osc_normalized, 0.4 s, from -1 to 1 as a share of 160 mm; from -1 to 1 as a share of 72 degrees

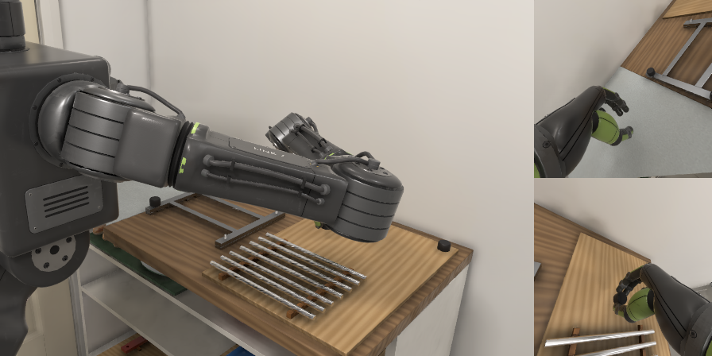R 516 -239 69, -1 -1 -100, 92 -38 0, 19, tips 15 28 124, 24 62 125, 6 63 126, -10 42 58, -22 41 53. L 473 306 103, -1 -1 -100, -93 38 0, 28, tips 15 -25 125, 24 -68 126, 6 -69 126, -10 -40 66, -21 -39 59. Base. Camera -285 -731 524, 72 59 -37, 65 -76 4

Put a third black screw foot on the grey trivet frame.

[0.101, 0.479, 0.001, 0.006, -0.003, 0.206, 0.90, 0.000, 0.000, 0.000, 0.000, 0.000, 0.000, 0.000, 0.000, 0.000, 0.000, 0.000, 0.000, 0.000, 0.000, 0.000, 0.000, 0.002, -0.001, 0.000, 0.000, 0.000, 0.41, 0.000, 0.000, 0.000, 0.000, 0.000, 0.000, 0.000, 0.000, 0.000, 0.000, 0.000, 0.000, 0.000, 0.000, 0.000, 0.000, 0.000, 0.000]
